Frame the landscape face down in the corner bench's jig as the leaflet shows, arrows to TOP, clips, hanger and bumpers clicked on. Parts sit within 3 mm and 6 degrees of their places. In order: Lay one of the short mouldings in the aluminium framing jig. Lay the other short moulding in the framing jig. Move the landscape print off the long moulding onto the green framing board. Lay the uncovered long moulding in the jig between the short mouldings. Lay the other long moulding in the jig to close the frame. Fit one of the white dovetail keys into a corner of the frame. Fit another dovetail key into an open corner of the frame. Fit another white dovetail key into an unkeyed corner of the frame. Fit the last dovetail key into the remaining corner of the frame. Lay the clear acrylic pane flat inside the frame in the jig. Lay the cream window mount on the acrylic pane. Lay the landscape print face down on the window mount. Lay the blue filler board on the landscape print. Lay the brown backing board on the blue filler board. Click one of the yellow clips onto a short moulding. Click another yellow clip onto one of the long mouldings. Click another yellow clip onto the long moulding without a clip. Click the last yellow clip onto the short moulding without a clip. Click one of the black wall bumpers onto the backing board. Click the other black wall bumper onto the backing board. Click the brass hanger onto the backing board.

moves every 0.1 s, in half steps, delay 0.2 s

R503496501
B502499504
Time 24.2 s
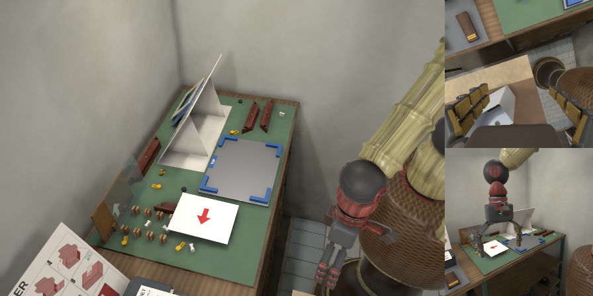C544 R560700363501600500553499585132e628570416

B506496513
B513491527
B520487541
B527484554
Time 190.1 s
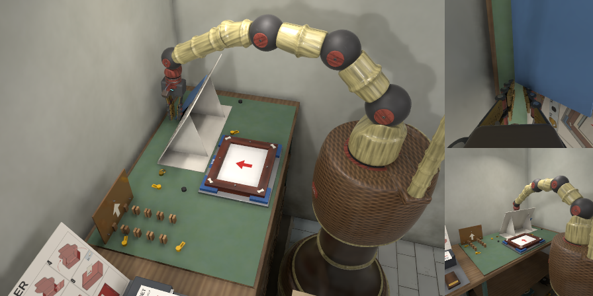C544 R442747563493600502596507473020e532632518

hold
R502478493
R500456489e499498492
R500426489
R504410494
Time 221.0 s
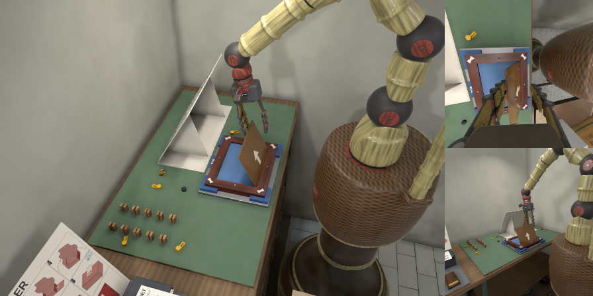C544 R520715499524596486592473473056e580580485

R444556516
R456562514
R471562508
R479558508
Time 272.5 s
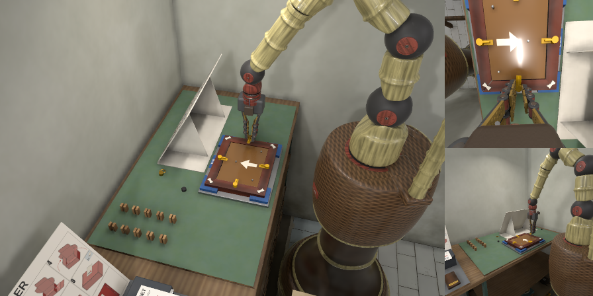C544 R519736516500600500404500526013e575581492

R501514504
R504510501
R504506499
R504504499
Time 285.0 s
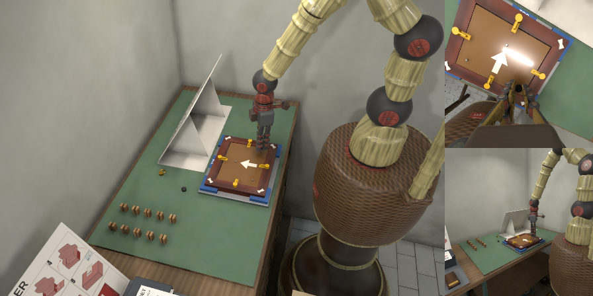C544 R529738503501600500476501597015e580579486

R503506501
R503504501
R502502499
R502504499
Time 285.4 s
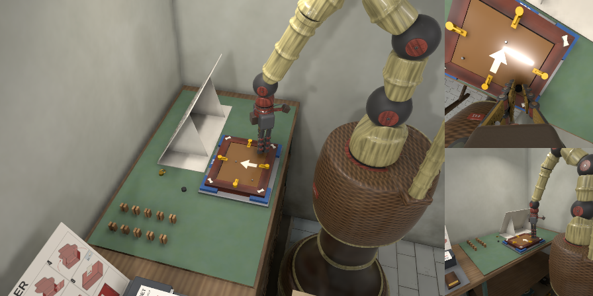C544 R530741503501600500476501597015e579581486

R502504499
R502504499
hold
hold
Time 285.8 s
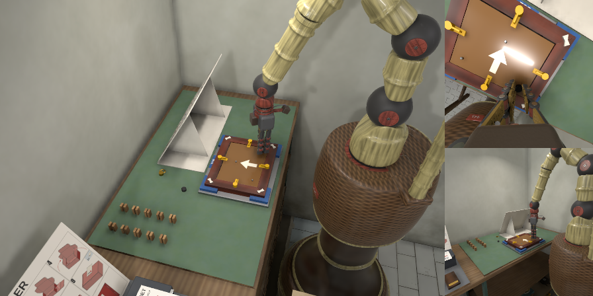C544 R530741503501600500476501597015e578581487

R502494499
R502484499
R500476500
R497472499
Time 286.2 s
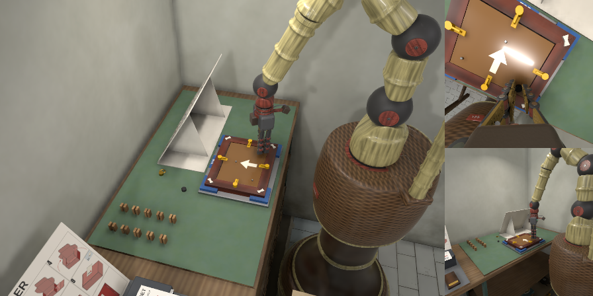C544 R530740503501600500476501597015e579580486

R497474499
R497478499
R497486499
hold
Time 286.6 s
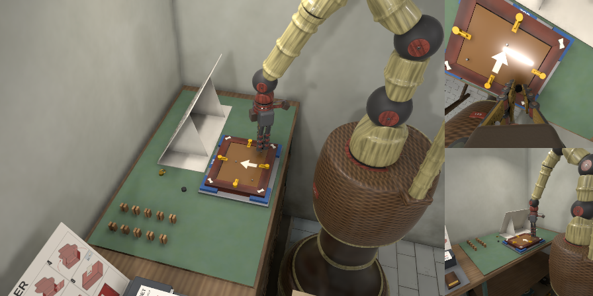C544 R529736503501600500476501597015e582578485

hold
R503498501
hold
hold
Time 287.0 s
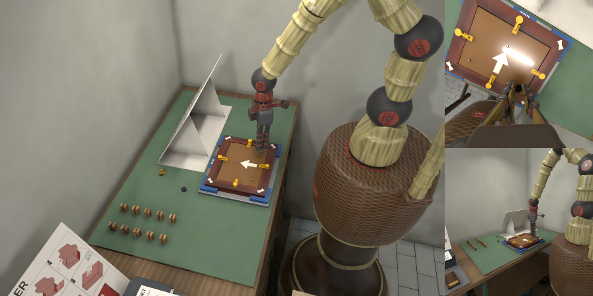C544 R528735503501600500476501597015e582578485

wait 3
R504506501
R507516502
R509520501
R506518500
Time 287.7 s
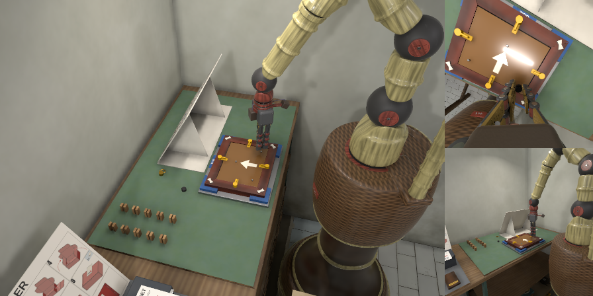C544 R529736503501600500476501597015e581579485

R504512501
R503506501501500502500
R502502499
R502504499
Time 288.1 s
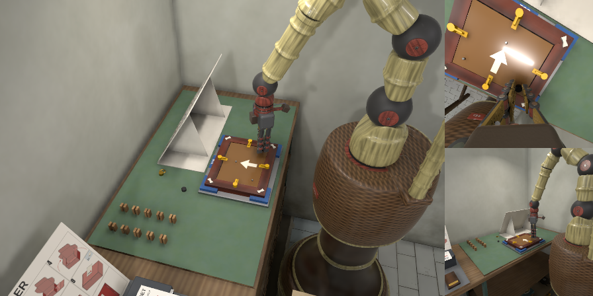C544 R530740503501600500476501597015e579580486

R502506499
hold
R502502499
hold
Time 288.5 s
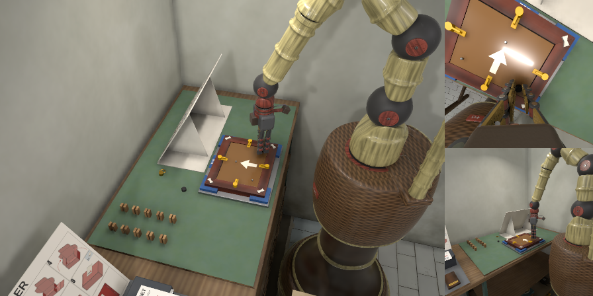C544 R529741503500600500476500597015e578581486

hold
hold
R504504501
R504510501
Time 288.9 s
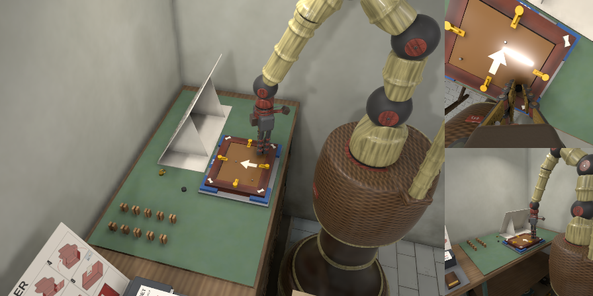C544 R529742503500600500476500597015e578581486

R506514498
R506514498
R506518498
R508520497
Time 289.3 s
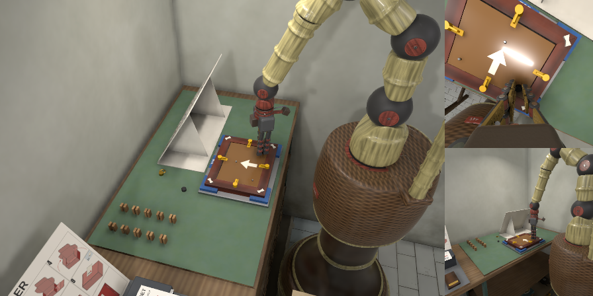C544 R530743503500600500476500597015e577582487

hold
hold
R504510499
R502500499500502500511
R502498499
